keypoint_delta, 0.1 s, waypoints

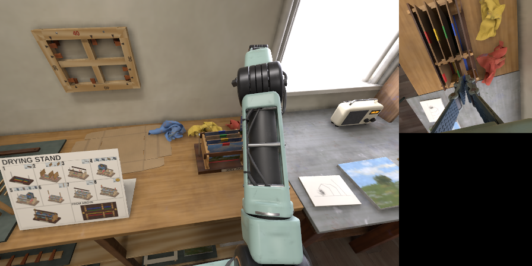R 252 491 692, 11 99 1, -13 0 99, 3. Base. Camera 746, 0 67 75, 100 0 0

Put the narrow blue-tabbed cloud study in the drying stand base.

R510520500499500504501500496 B500501500
